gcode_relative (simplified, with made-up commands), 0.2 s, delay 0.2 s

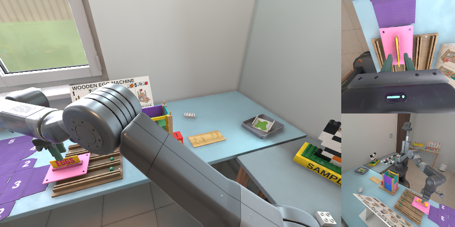R 543 540 868, 0 0 -100, 100 -1 0, 32. Base. Camera 21 242 1303, 81 -22 -54, -29 -96 -3

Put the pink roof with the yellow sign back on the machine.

G91 G1 X-0.3 Y0.1 Z-21.2
